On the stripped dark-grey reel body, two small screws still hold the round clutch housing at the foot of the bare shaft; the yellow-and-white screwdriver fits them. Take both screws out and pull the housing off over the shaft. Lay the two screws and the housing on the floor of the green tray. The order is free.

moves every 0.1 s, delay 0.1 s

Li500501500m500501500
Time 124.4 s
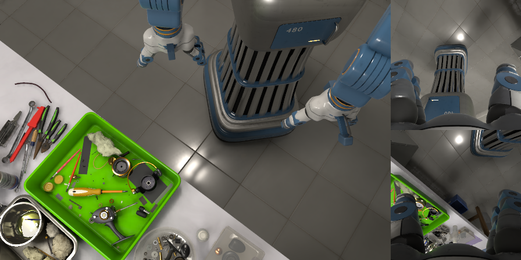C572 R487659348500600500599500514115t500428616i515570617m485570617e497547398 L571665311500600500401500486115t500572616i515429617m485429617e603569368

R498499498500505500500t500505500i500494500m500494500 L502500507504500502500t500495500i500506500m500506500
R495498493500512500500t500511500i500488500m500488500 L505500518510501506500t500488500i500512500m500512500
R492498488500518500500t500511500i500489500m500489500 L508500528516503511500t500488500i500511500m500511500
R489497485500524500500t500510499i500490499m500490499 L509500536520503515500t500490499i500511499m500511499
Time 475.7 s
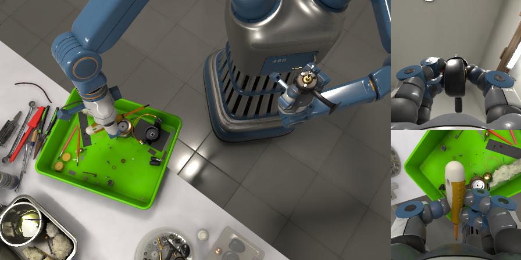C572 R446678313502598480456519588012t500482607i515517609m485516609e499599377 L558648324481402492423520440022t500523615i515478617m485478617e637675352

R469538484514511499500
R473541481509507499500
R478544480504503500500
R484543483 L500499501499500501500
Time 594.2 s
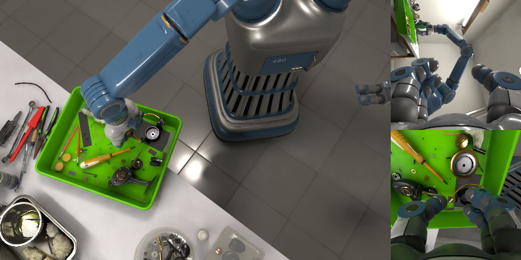C572 R454697319501600501540498592024t500476616i515522617m485523617e511613357 L615677334407466487536407489046t500535616i515466617m485466617e687637388

R493507542500496501500
R494509535500497500500
R495509528500497500500
R496507521
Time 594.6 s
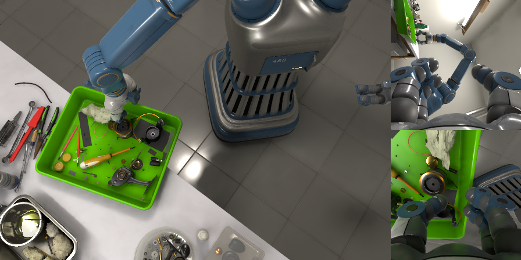C572 R451701336501600500534500594024t500476616i515523617m485523617e509605364 L615677334407466487535407489046t500535616i515466617m485466617e687637388

R498505513500499500500
R499504508500499500500
R499502505
hold
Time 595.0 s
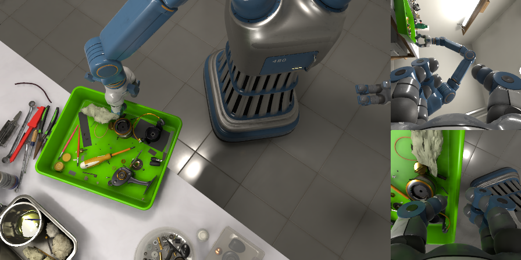C572 R450703341501600500532500595024t500476616i515523617m485523617e507604367 L615677334407466487535407489046t500535616i515466617m485466617e687637388

hold
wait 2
R500504500
R500509500
R500513500
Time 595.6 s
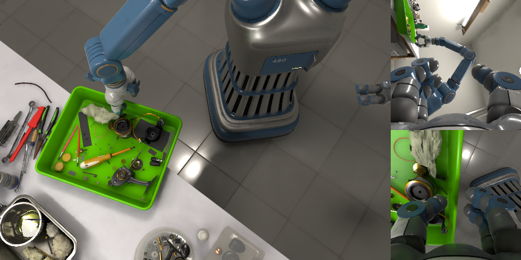C572 R450704342500600500532500595024t500476616i515523617m485523617e507604366 L615677334407466487535407489046t500535616i515466617m485466617e687636388

R500514500
R501513500
R501510500
R500506500
